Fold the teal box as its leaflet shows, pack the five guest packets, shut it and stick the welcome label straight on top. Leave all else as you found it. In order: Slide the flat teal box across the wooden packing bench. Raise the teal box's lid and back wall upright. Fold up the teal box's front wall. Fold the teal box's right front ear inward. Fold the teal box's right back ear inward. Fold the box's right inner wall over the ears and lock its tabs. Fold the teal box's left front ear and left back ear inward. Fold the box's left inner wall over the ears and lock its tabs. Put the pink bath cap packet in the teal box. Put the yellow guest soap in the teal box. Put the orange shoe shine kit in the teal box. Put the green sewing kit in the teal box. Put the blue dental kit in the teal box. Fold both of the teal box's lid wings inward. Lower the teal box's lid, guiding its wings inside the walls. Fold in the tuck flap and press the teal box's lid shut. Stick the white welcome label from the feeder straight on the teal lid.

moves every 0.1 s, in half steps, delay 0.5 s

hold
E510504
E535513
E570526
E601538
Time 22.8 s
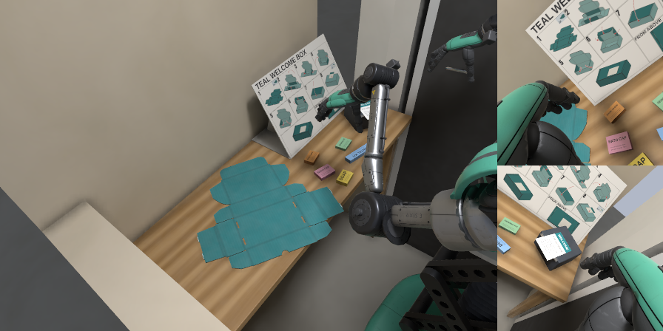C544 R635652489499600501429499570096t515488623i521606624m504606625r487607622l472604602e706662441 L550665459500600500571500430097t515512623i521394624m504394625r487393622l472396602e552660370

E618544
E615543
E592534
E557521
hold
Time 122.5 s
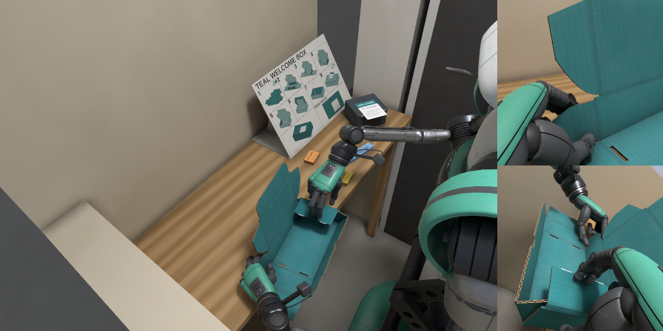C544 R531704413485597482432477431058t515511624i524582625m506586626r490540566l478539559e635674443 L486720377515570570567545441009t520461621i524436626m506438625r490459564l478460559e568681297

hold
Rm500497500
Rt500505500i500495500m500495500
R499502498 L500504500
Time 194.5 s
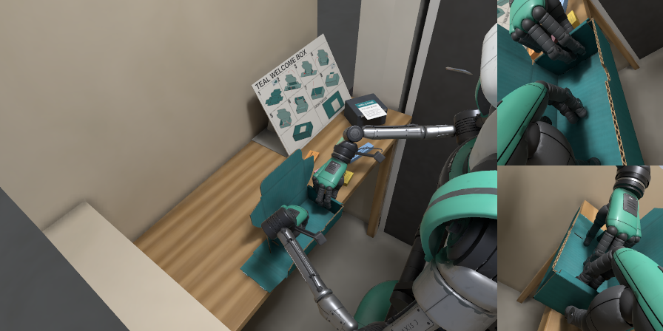C544 R536714424486597480432476430008t516533625i523555624m506557624r490543553l478541551e639672446 L509718401492600506454501411052t515487624i523420626m506421625r490460566l478461560e535673304

R504524503t499501500i500505502m501498502r500497513l501498509 L501490497497498499500t500498500
R504520503 L500458496497496499500
R503514501498500492500m500498500 L496426491497488499500i500501499
R501510497t501510497i500496499m499496497r500501505l501500501 L494414483498478496500t500501500i499500499
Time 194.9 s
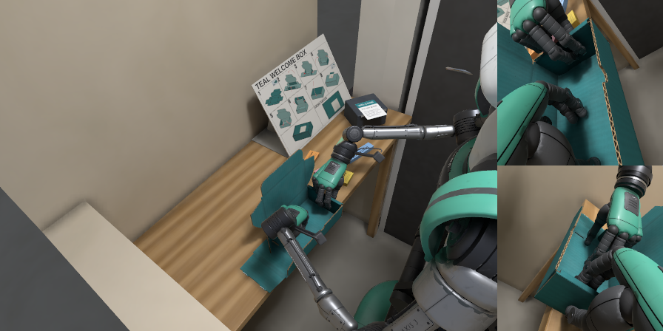C544 R536714424486597480432477430008t516533624i524555623m506557624r490543553l478541551e639672446 L509718401492600505454501411052t515487624i524420626m506421625r490460566l478461560e535673304

R501506497500500491500t502520493i499491497m499491495r500501501l501500498 L495428476499470494500t500501500
R501500497t503528488i498486495m499486492r500501498 L495454471498464492500i499499500
R502500499499498494500l501500497 L496476469498462492500
R500500500498494496500m499486492r500500497 L495486467498460492500
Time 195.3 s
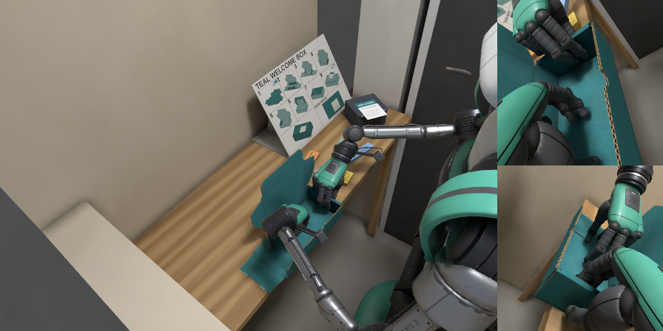C544 R536714425486597480432476431009t515534625i524560625m507558626r490539560l478539558e640672446 L510715400493600505455501411050t515485624i525421626m506421625r490460566l478461560e535672303

R501500502499494498500m498486493r500500497l501500498 L495488467499460494500e532506469
R503500501499494498500l500500498 L495490467499460494500
R503500501499494498500r500501497l500500498 L496492469499460494500
R503500501500492500500 L496492469499460494500
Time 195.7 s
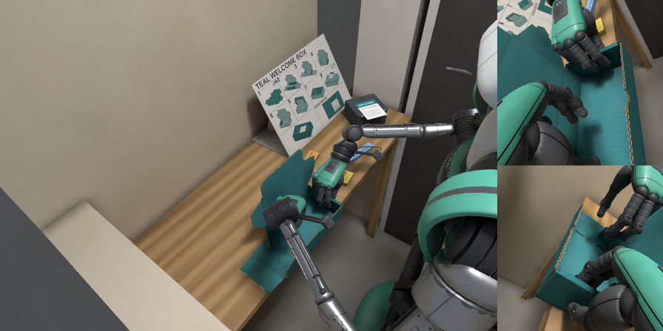C544 R536714425489598481431479431004t515538624i524557625m507557625r490541561l479539557e639671447 L508701395496600502476501403050t515486624i524421625m506421625r490460566l478461560e536671296

R501500502498492501500m501487493l500501498 L494494470499460494500
R502500504498492501500 L494496470501460493500
R502500504500494500500i497487495r499501499l500501498 L492498470502460495500
R503500501500494500500 L493500472502460495500
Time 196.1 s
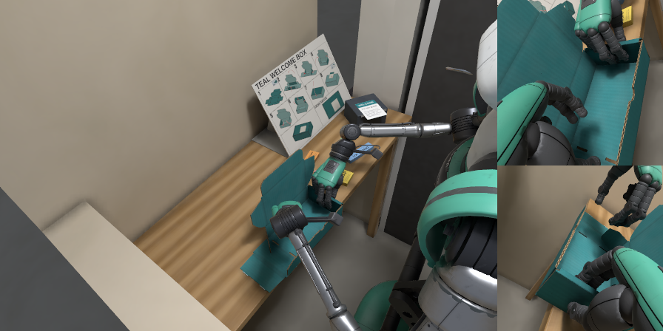C544 R537714425491598480433480428004t515538624i524558625m505557625r490541559l479539555e638671447 L508698389500600502500502400051t515486624i524421625m506421625r490460566l478461560e540672291

L493502472502460495500
Rt502526488m497488494r500501499l500501499 L494504474502460495500
L492506475502462495500e547512499
L491508478505460496500
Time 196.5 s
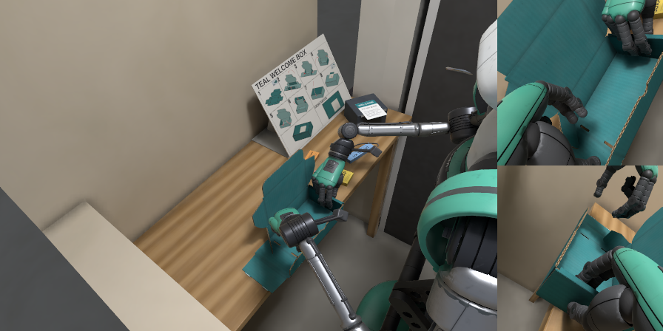C544 R537714425492598479437479425004t516538624i524558625m508557625r490542557l479540553e636671448 L507697383504600502528501404051t515486624i524421625m506421625r490460566l478461560e547672286

L491508478505460496500
L491508478505460496500
L492508475502462495500
L492508475502462495500
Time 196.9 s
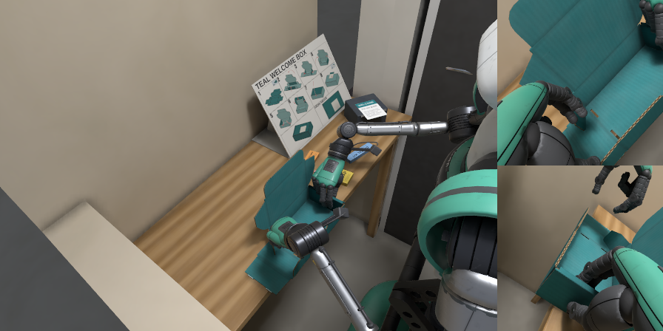C544 R537714425493598479439479423004t516538624i523558625m508557625r490542556l478541552e636671448 L505697377507600506554501416051t515486624i524421625m506421625r490460566l478461560e555673283

L492506479503466496500
L495506485504472498500
L497502490502482499500
hold
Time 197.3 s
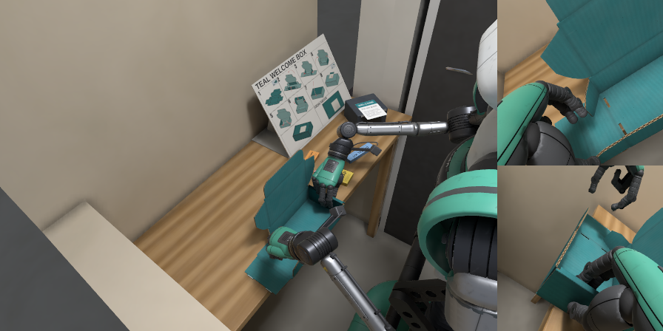C544 R537714425493598479439479423004t516538624i523558625m506557625r490543555l478542551e636671448 L504699373508599511575502434051t515486624i524421625m506421625r490460566l478461560e564675284

hold
hold
hold
hold
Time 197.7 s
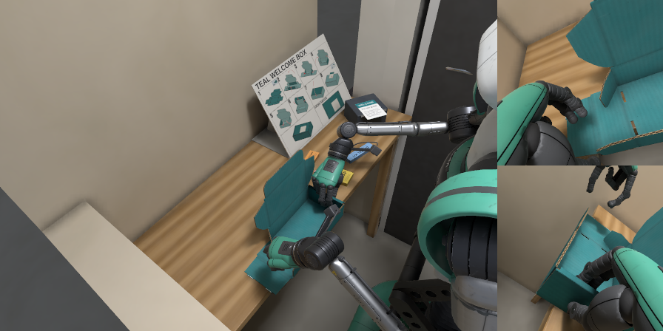C544 R537714425493598479439479423004t515538624i523558625m506557625r490543555l478542551e636671448 L502700369507598516589501454051t515486624i524421625m506421625r490460566l478461560e572677286

R502498499
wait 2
Rt501523490i498488495m499489495 L498506501
R500496500t500511496i499495498m500495498 L499510503
R500478500504502500500t500499500i500501500m501500500 L499514503500502500500
